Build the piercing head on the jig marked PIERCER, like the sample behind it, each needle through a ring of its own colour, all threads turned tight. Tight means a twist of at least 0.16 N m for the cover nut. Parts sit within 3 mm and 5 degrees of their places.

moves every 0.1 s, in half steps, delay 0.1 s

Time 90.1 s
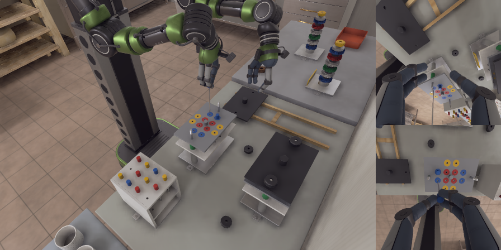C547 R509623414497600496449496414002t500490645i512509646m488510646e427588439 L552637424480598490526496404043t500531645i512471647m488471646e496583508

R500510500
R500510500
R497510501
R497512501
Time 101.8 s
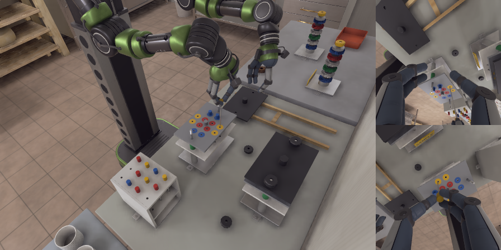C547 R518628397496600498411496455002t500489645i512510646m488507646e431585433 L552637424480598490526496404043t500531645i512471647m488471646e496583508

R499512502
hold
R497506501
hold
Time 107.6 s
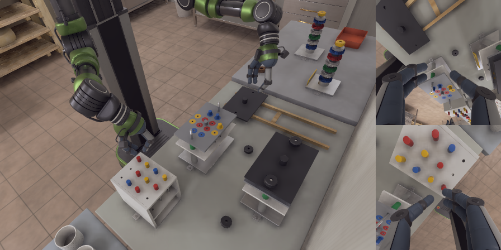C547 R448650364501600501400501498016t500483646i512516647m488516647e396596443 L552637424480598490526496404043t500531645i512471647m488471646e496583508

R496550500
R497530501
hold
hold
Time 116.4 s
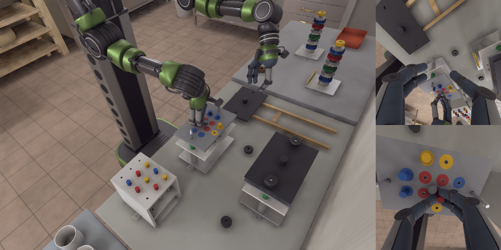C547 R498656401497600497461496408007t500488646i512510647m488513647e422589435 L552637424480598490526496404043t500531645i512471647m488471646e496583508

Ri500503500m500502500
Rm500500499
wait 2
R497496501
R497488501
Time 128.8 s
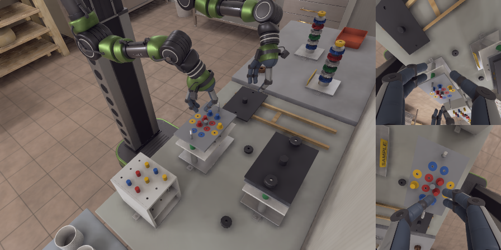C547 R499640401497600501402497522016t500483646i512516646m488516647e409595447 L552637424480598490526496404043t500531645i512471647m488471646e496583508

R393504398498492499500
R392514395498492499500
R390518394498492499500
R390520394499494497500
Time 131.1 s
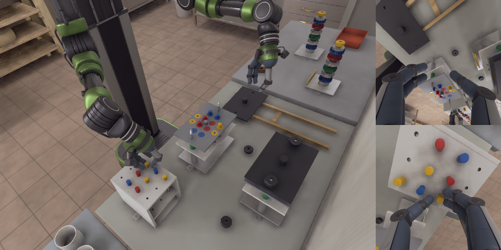C547 R455658358500600500401500512016t500483646i512516647m488516647e400595438 L552637424480598490526496404043t500531645i512471647m488471646e496583508

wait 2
R499496502t500505500i500495500m500495500
hold
Rt500505500i500495500m500495500
R499492502t500505500i500495500m500495500
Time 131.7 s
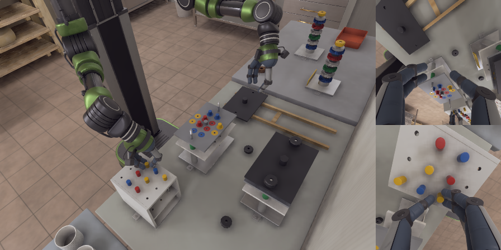C547 R455658358500600500401500512010t500486646i512513647m488513647e400595438 L552637424480598490526496404043t500531645i512471647m488471646e496583508

R499472502t500505500i500495500m500495500
R499446502t500501500i500499500m500499500
R499412502t500504498i500497498m500498498
R499386502t500507496i500495497m500495497
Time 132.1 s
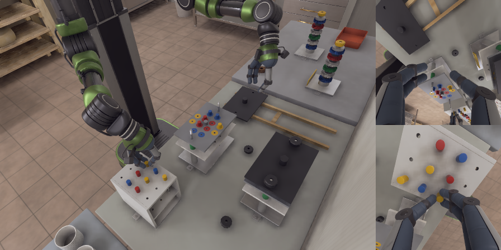C547 R455654358500600500401500512005t500488646i512511647m488510647e399595438 L552637424480598490526496404043t500531645i512471647m488471646e496583508

R499366502t500509496i500493497m500493497
R499358504m500494498
R502362505i500493497
R509372510
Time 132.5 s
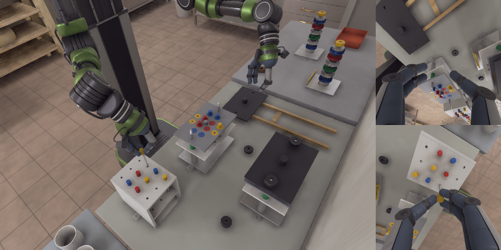C547 R455634358501600500401501512002t500490645i512510646m488509646e400595436 L552637424480598490526496404043t500531645i512471647m488471646e496583508

R532402523501496503500
R560434538501494503500
R589460553501490503500
R608478565501488503500
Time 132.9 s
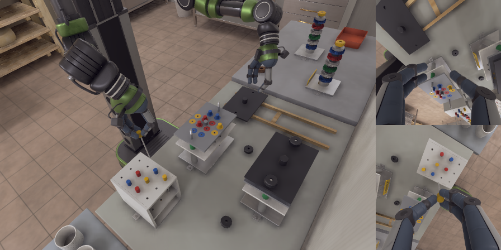C547 R459620360500600500401500511002t500490645i512510646m488509646e403594434 L552637424480598490526496404043t500531645i512471647m488471646e496583508

R619484571499488502500
R624486575499486502500
R625488575499486502500
R625486575501486503500
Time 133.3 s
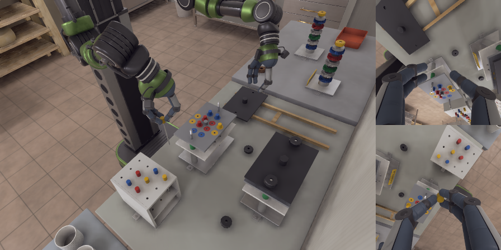C547 R476617370498600500400498504002t500490645i512510646m488509646e409593433 L552637424481598490526496404043t500531645i512471647m488471646e496583508

R625488575501488503500
R624488575501488503500
R619492571500488500500
R606498564500488500500
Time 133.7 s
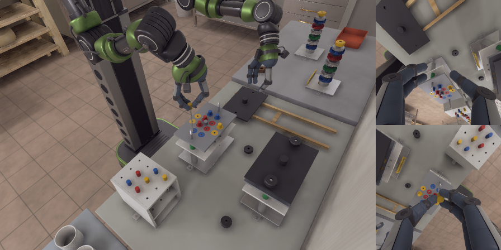C547 R496615381496600500400496497002t500490645i512510646m488509646e419590433 L552637424481598490526496404043t500531645i512471647m488471646e496583508

R580526549
R552552532500494500500
R525570518
R510568508
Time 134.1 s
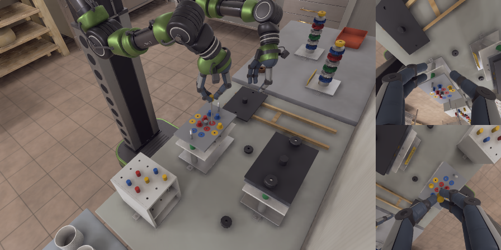C547 R511618389495600500400495492002t500490645i512510646m488509646e427587433 L552637424480598490526496404043t500531645i512471647m488471646e496583508

R501548503
R497528501
R497510501
hold
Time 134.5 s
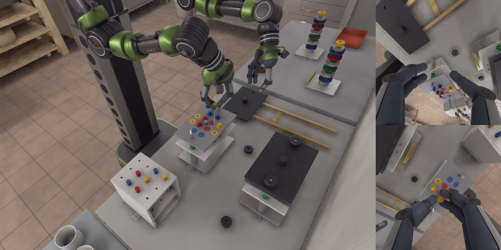C547 R512627390495600500400495491002t500490645i512510646m488509646e426587434 L552637424480598490526496404043t500531645i512471647m488471646e496583508

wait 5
R497498501
hold
hold
R498502499
R498506499
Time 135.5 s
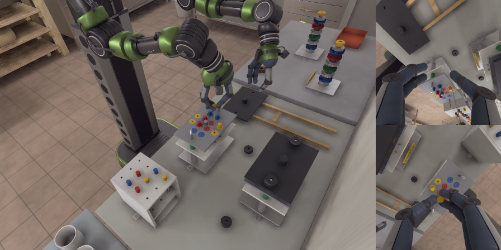C547 R512627390496600500400496491002t500490645i512510646m488509646e426588435 L552637424480598490526496404043t500531645i512471647m488471646e496583508

R498508499
R500508500
R500512500
R497514501
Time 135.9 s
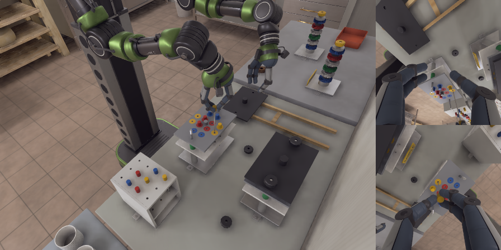C547 R512629389496600500400496491002t500490645i512510646m488509646e426588435 L552637424480598490526496404043t500531645i512471647m488471646e496583508

hold
R497506501
hold
hold
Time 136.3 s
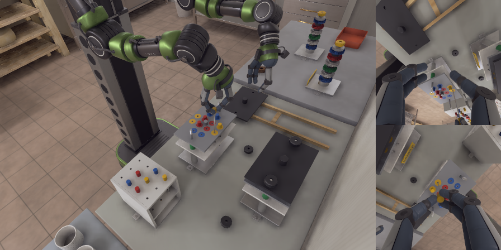C547 R512630389496600500400496491002t500490645i512510646m488509646e425588435 L552637424480598490526496404043t500531645i512471647m488471646e496583508

hold
R497518503499500497500
R496538505498500495500
R493558506
R496568505i500492497
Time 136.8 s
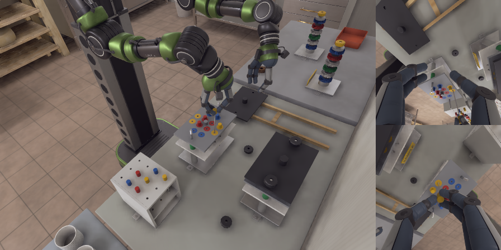C547 R512633389496600499400496491002t500490645i512510646m488509646e425588435 L552637424480598490526496404043t500531645i512471647m488471646e496583508

R496578505
R499582502
R499580502
R499574502499500502500
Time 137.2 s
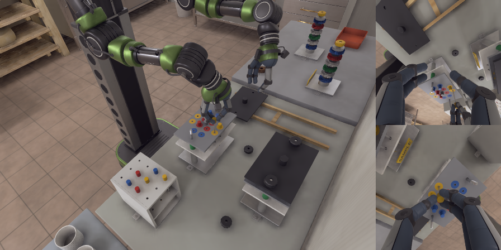C547 R512646390498600499400497491002t500490645i512510646m488509646e423589436 L552637424480598490526496404043t500531645i512471647m488471646e496583508

R499560502
R499544502
hold
R497512501
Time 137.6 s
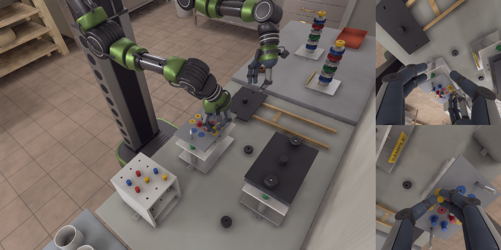C547 R512655390497600499400496491002t500490645i512510646m488509646e424589436 L552637424480598490526496404043t500531645i512471647m488471646e496583508

hold
hold
hold
hold
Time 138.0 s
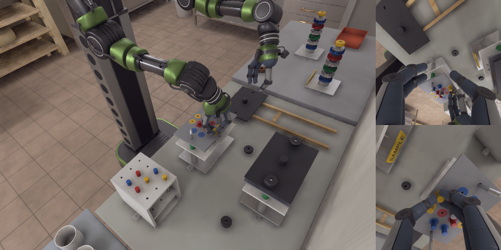C547 R512656390497600499400497491002t500490645i512510646m488509646e424589436 L552637424480598490526496404043t500531645i512471647m488471646e496583508

Rt500503498i500496498m500498499
Rt500499500i500499500m500499500
Rt500499500i500502500m500502500
Rt500498500i500503500m500503500
Rt500497500i500504500m500504500
hold
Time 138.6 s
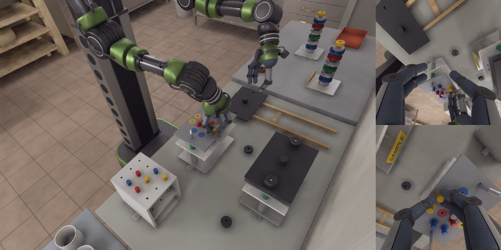C547 R512656390497600499400497491008t500487645i512513646m488511646e424589436 L552637424480598490526496404043t500531645i512471647m488471646e496583508

R499500502
Rt500499500m500501500
R499498502t500499500m500501500
R497492501
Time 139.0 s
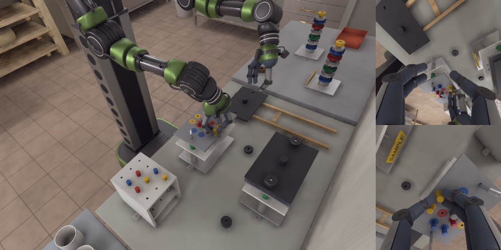C547 R512657390497600499400497491012t500485645i512515647m488513646e424589436 L552637424480598490526496404043t500531645i512471647m488471646e496583508

R497478501m500501500
R497458503
R490430498
R478404490500502500500
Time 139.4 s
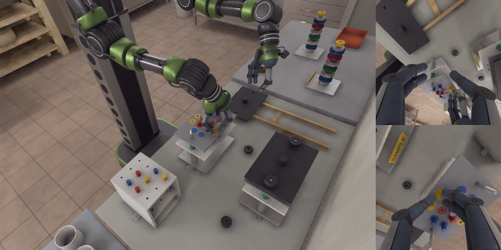C547 R512652390497600499400497491012t500485645i512515647m488514646e423589436 L552637424480598490526496404043t500531645i512471647m488471646e496583508

R456400475500504500500t500498500i500501500m500502500
R429416456500508500500
R404448442501510498500
R389478432501510498500i500501500
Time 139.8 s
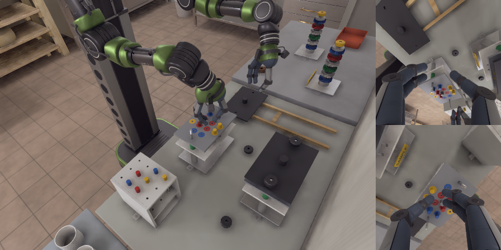C547 R503638384497600499400497494015t500483645i512515647m488516646e418591436 L552637424480598490526496404043t500531645i512471647m488471646e496583508

R380500427501510498500
R379512424500510500500
R379518424500512500500
R379518424500512500500
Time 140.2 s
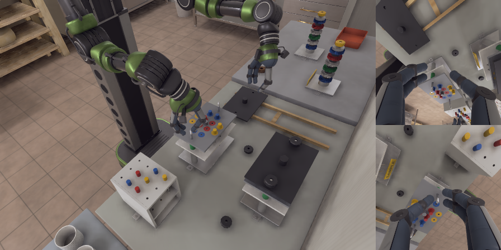C547 R485639373498600499400498500016t500483645i512516647m488516646e410593436 L552637424480598490526496404043t500531645i512471647m488471646e496583508

R378520426501512498500
R378520426501512498500
R378520426501512498500
R378520426500512500500
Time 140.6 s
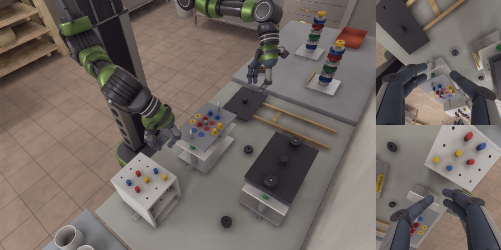C547 R466642361500600500400500507016t500483645i512516647m488516646e404594436 L552637424480598490526496404043t500531645i512471647m488471646e496583508

R389524432500510500500
R406536443500508500500
R434550460
R462566477498504499500
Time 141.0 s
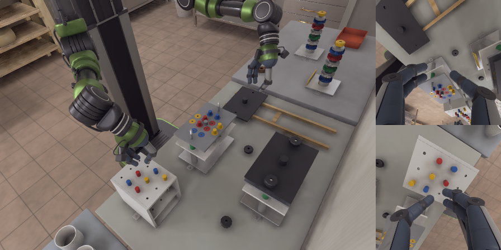C547 R451648351500600501401500511016t500483645i512516647m488516646e400594433 L552637424480598490526496404043t500531645i512471647m488471646e496583508

R482568491
R492558499
R497538503
R499520504
